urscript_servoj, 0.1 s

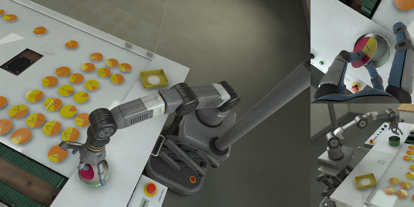R joints -50 62 32 8 66 155, 388 487 129, 11 34 -93, -28 -89 -36, 0, tips 0 -4 121, 75 0 122, 0 7 122, -80 0 121. Torso joints 136. Camera 201 601 803, 10 -58 -81, -91 -39 17
servoj([-0.8727, 1.0749, 0.5613, 0.1470, 1.1593, 2.7094])
rq_move(255)
set_thumb([0.000, -0.004, 0.121])
set_index([0.075, 0.000, 0.122])
set_middle([0.000, 0.007, 0.122])
set_ring([-0.080, 0.000, 0.121])
set_torso([0.136])

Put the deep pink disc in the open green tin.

servoj([-0.8787, 1.0610, 0.6376, 0.1523, 1.0995, 2.6965])
set_thumb([0.000, 0.004, 0.116])
set_index([0.076, 0.000, 0.121])
set_middle([0.000, -0.001, 0.118])
set_ring([-0.084, 0.000, 0.118])
